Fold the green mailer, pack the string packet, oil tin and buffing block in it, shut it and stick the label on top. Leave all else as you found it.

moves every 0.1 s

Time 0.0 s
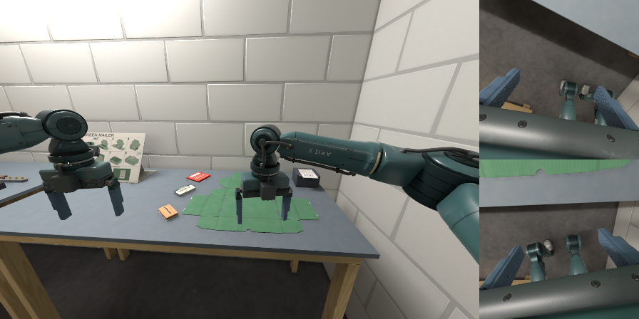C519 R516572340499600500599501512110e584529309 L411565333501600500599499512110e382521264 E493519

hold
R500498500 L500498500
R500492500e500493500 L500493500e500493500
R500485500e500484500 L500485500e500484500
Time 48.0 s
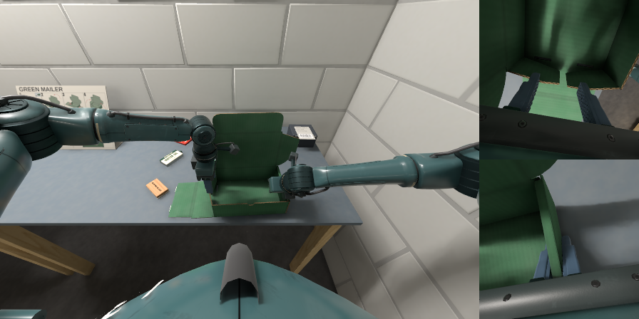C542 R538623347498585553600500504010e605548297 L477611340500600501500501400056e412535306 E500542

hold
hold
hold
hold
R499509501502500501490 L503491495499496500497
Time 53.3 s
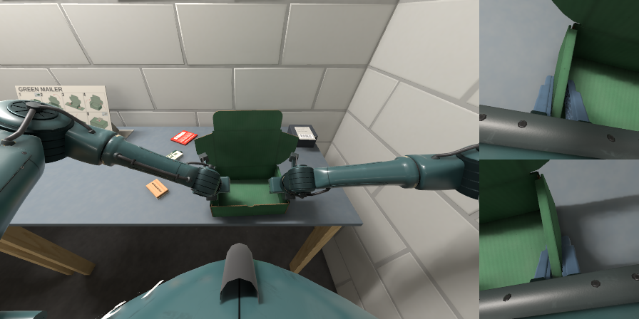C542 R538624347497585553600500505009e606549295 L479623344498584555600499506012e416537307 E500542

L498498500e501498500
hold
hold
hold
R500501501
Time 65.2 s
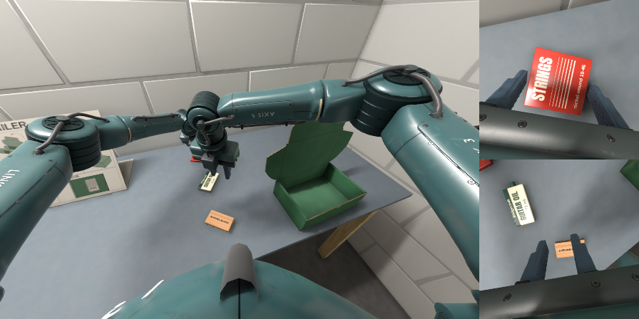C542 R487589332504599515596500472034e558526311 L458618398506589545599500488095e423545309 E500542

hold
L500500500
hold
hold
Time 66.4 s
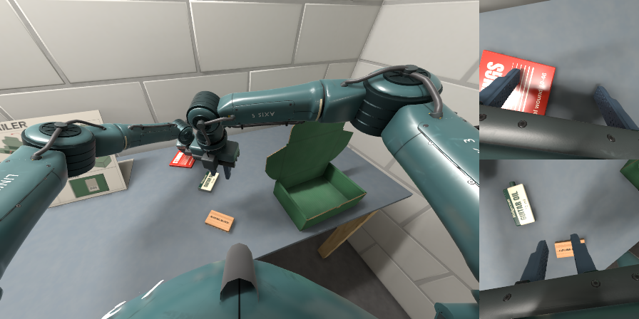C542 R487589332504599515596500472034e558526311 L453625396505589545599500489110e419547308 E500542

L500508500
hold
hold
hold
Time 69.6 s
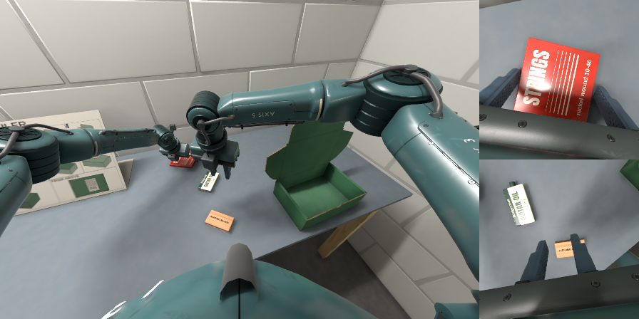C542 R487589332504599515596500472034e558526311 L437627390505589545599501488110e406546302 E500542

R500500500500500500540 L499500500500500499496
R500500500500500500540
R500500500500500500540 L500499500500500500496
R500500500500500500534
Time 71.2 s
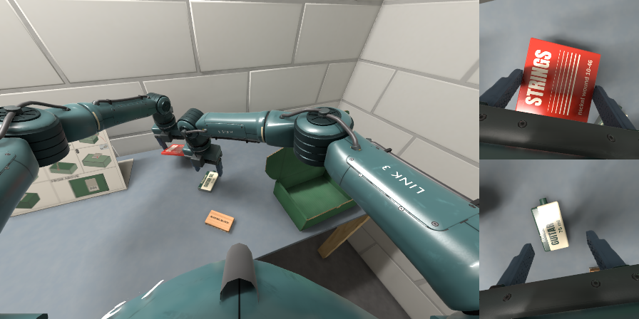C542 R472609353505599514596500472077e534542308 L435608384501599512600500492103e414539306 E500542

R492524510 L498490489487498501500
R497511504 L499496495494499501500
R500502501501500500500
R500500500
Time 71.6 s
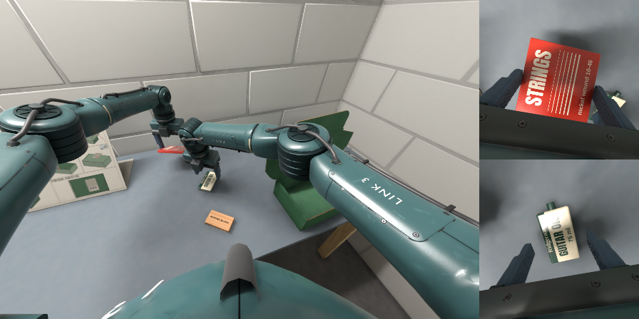C542 R470615355505599515596500471077e529547307 L435605381500600500600500494103e419539308 E500542

L500500500
hold
hold
R499510499500499500496
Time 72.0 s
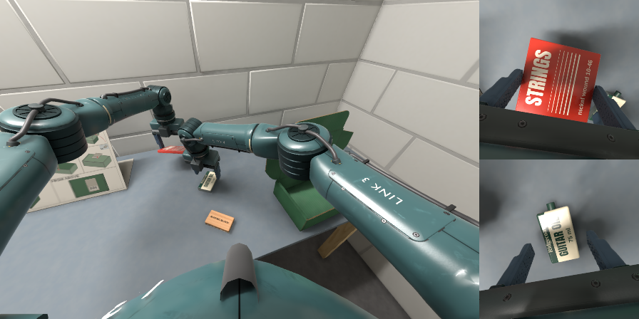C542 R470615355505599515596500471077e529547307 L435605381500600500600500494103e419539308 E500542

R498521499
R499526499500499500500
R500523500500499500496
R500514500
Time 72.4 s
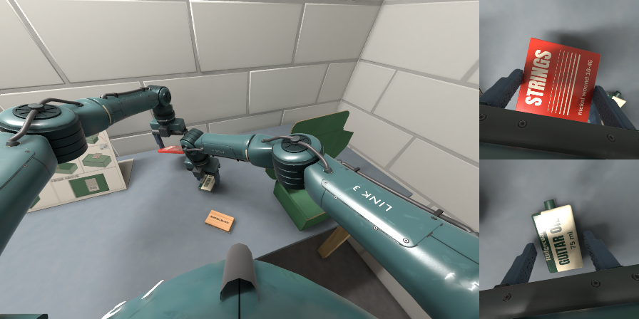C542 R470625355504599515596500473069e527552305 L435605381500600500600500494103e419539308 E500542

hold
hold
R500500500
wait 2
R500500500500500500496
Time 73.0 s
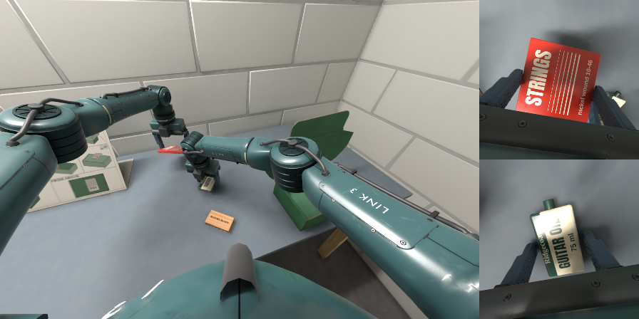C542 R470626355504599515596500473069e527553305 L435605381500600500600500494103e419539308 E500542

hold
R500500500500500500496
hold
R500500500500500500496
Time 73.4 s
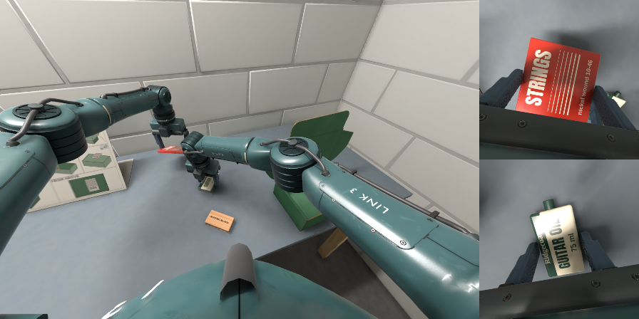C542 R470626355504599515596500473061e527553305 L435605381500600500600500494103e419539308 E500542

hold
R500500500500500500496
hold
R500500499500500500496
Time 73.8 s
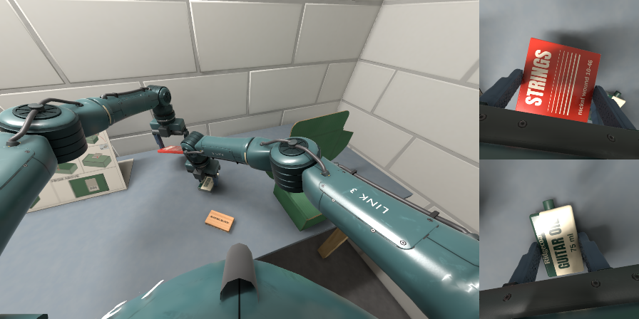C542 R470626355504599515596500473055e527553305 L435605381500600500600500494103e419539308 E500542

hold
R500492500
R500479501
R504471497499507501500
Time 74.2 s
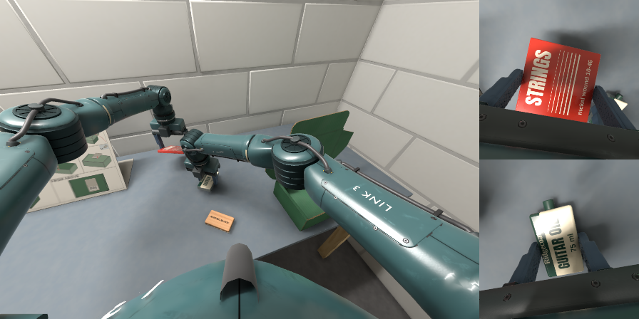C542 R470622355504599515596500473054e528551305 L435605381500600500600500494103e419539308 E500542

R511472490498519501500
R520477481497527501500
R530481470497529502500
R537484463497528502500
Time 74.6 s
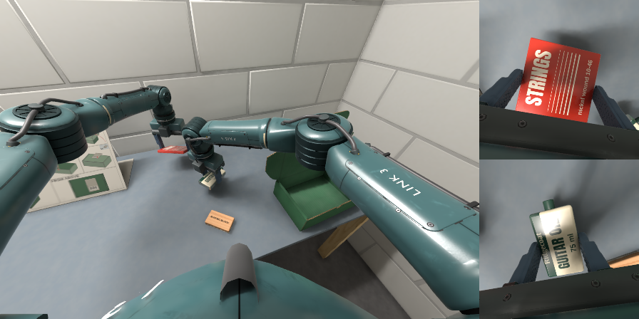C542 R477612347506599510582501443054e541543310 L435606381500600500600500494103e419539308 E500542

R541487459497526502500
R542489458497523502500
R542490457497521502500
R542490457497521502500
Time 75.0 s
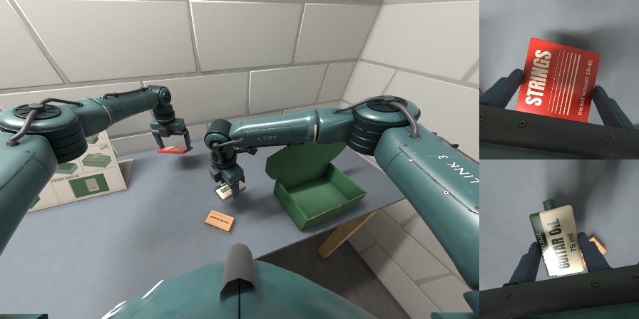C542 R495606330506600505558501418054e563537312 L435605381500600500600500494103e419539308 E500542

R542491457497520502500
R542491458498520502500e545489489
R542491458498520502500
R541490457498520502500
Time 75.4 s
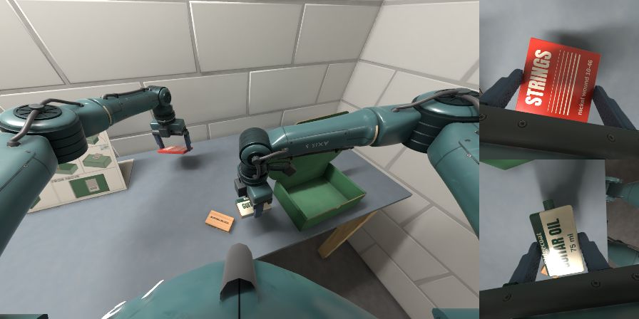C542 R512603313503600502531501405054e584533307 L435606381500600500600500494103e419539308 E500542

R541490457498520502500
R537490462499519502500
R529492470499516501500
R519495480499511501500
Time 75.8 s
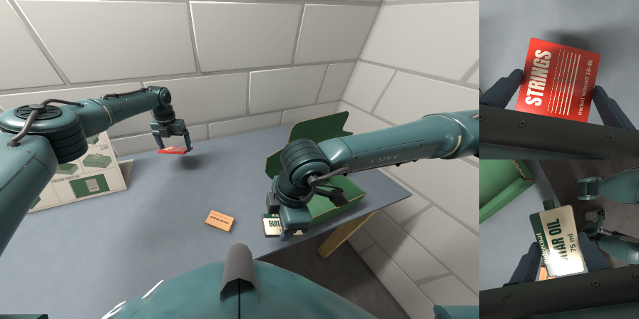C542 R526599298500600501507501400054e601531298 L435606381500600500600500494103e419539308 E500542

R509498491
R502499498
hold
hold
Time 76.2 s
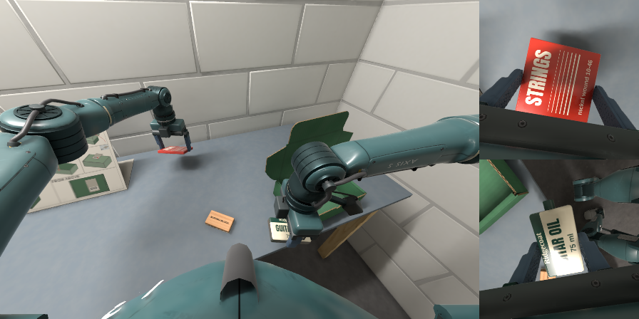C542 R530598295500600500501500400054e604531297 L435606381500600500600500494103e419539308 E500542

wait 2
B500499501
B499496502
B497493504
B496489506
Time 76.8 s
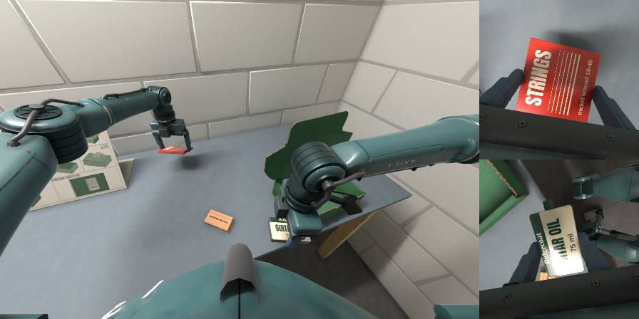C542 R530598295500600500501500400054e604531296 L435606381500600500600500494103e419539308 E500542

B495486508
L500500500 B494482509
B493479511
B492477513
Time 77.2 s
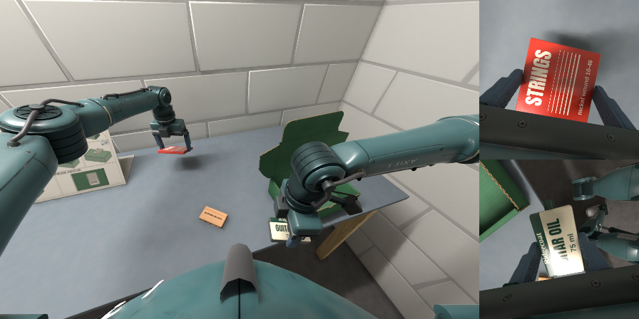C542 R530598295500600500501500400054e603531296 L435606381500600500600500494103e418539309 E500542

B491475514
B490472516
B489469517
B489467518
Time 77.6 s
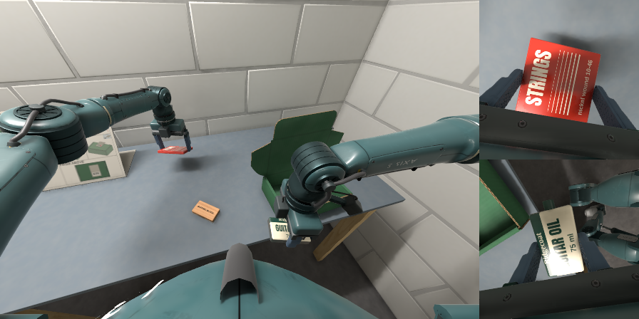C542 R530598295500600500501500400054e603531297 L435606381500600500600500494103e418539309 E500542

B488466519
B488464520
B487463520
B487461521
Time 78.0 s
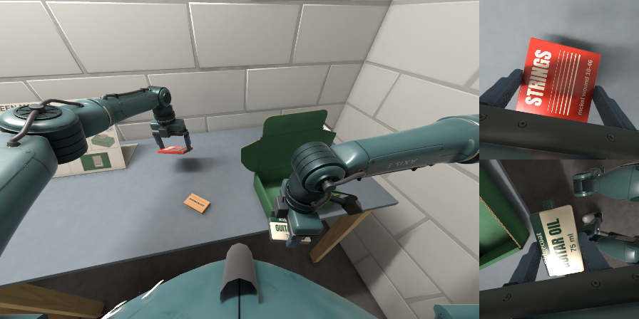C542 R530598295500600500501500400054e603531296 L435606381500600500600500494103e418539309 E500542

B487460522
B487460522
B486460522
B486460523
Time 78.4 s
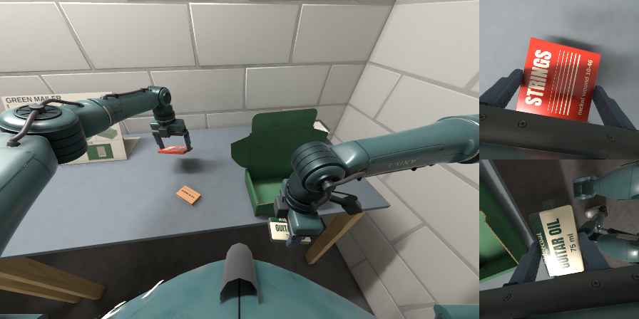C542 R530598295500600500501500400054e603531296 L435606381500600500600500494103e418539309 E500542

B486460523
B487460522
B487461521
B487462520
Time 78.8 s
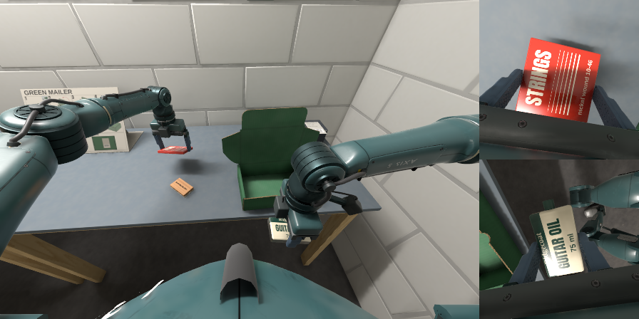C542 R530598295500600500501500400054e602531296 L435606381500600500600500494103e418539309 E500542

B487464520
B488465519
B489467518
B490469517
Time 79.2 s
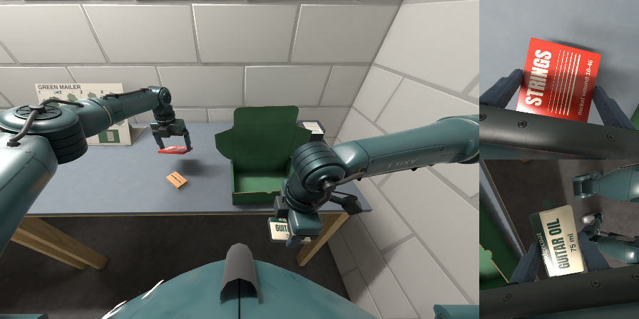C542 R530598295500600500501500400054e604531297 L435606381500600500600500494103e419539308 E500542

B490472516
B491474515
B492477513
B493479511
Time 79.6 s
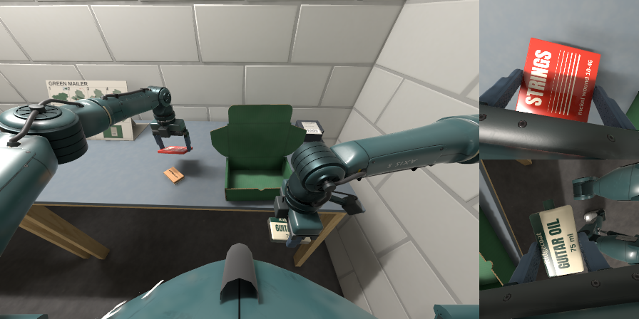C542 R530598295500600500501500400054e603531297 L435606381500600500600500494103e418539309 E500542

B494482509
B495485508
B496489507
B497492505
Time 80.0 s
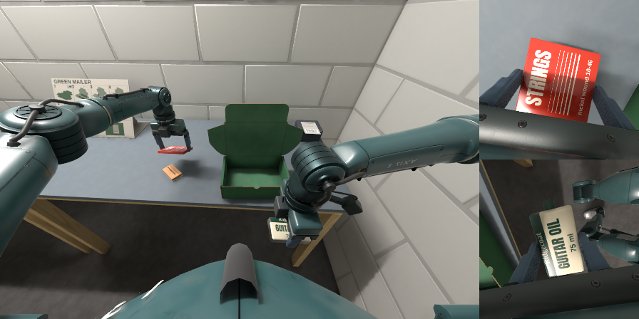C542 R530598295500600500501500400054e604531297 L435606381500600500600500494103e419539308 E500542

B498496502
hold
hold
L501495489502500500500
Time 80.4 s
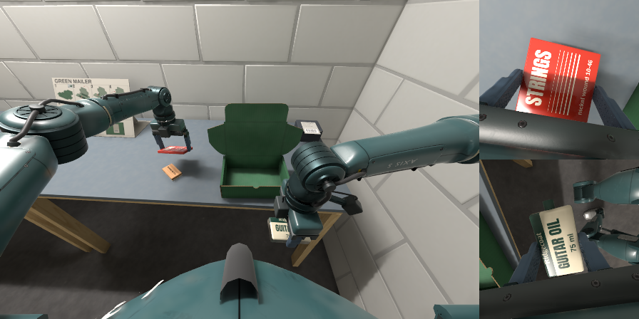C542 R530598295500600500501500400054e604531297 L435606381500600500600500494103e419539308 E500542

L504490478504499500500
L506487470505499499500
L516488465506499499500
L528489461507499499500e472480480
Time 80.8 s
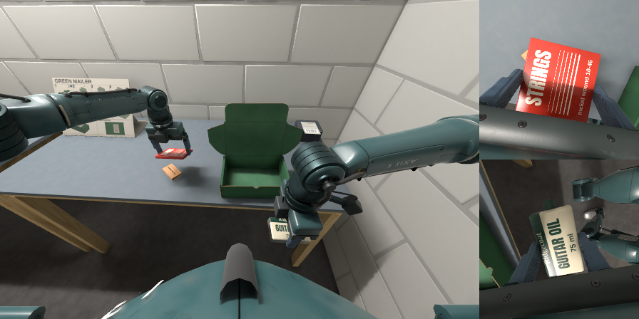C542 R530598295500600500501500400054e604531296 L440601367500600509600500496103e403532300 E500542

L539490460508500500500
L546492463507500500500
L552495468507499499500
L555497473507499499500
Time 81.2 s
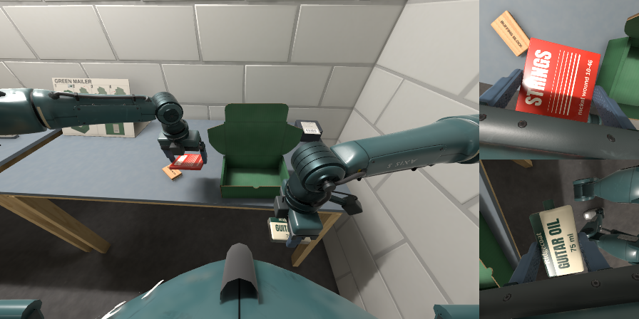C542 R530598295500600500501500400054e604531297 L460598353501598521600500497103e400526297 E500542

L556500477507499499500e526491514
L557502482507499500500
L559503488508499500500
L559505494508499499500
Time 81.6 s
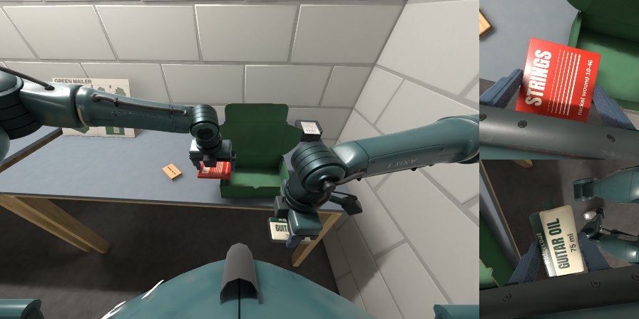C542 R530598295500600500501500400054e604531297 L481598346500595530600501498103e414523304 E500542

L558508504509499499500e550503517
L554511514510499499500e553506514
L540511521509499500500
L523509524507499500500
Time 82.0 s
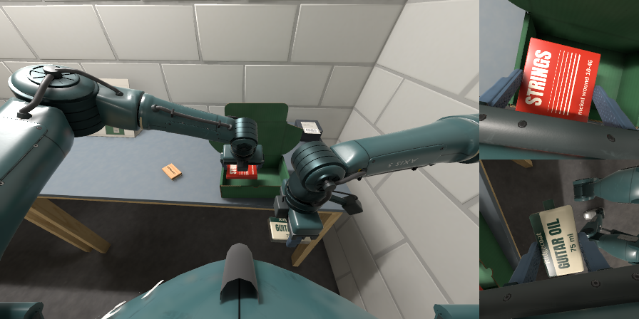C542 R530598295500600500501500400054e604531297 L504603352500590543600500500103e434526310 E500542

L510506518505500499500
hold
hold
hold
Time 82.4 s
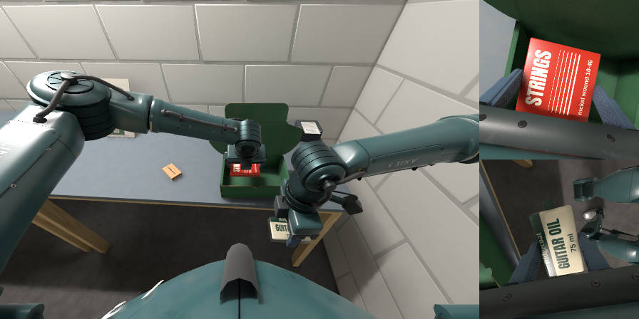C542 R530598295500600500501500400054e604531297 L506604355501589546600499500103e438528311 E500542

L501509510
L502520519
L502530515
L500533505500499500500e508518502
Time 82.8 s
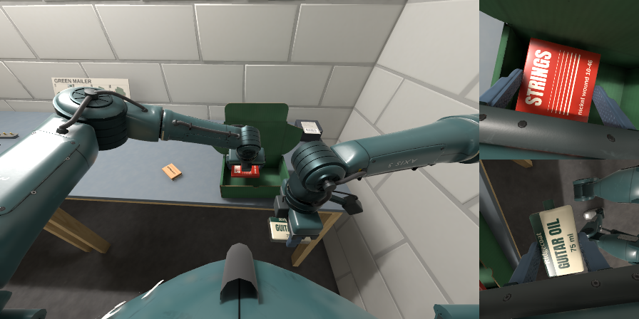C542 R530598295500600500501500400054e604531296 L507611360500589545600500500103e440534311 E500542

L500535500e508517501
L500533500
L500526500
L500517500
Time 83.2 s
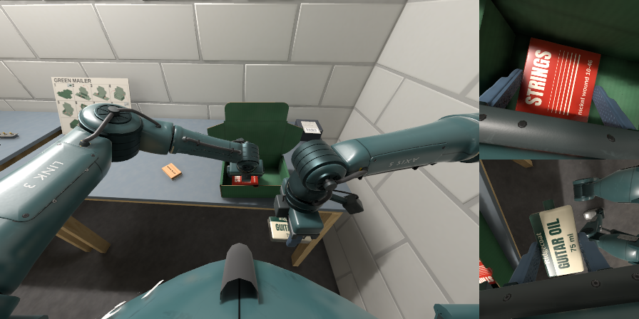C542 R530598295500600500501500400054e604531296 L507625360500589545600500501103e443541312 E500542

hold
L500502500
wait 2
L500501500500500500510
hold
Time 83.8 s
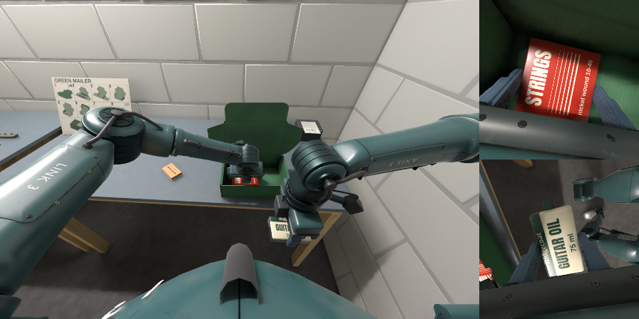C542 R530598295500600500501500400054e604531296 L507626360500589545600499501104e444542312 E500542

hold
hold
L500488500
L500468500
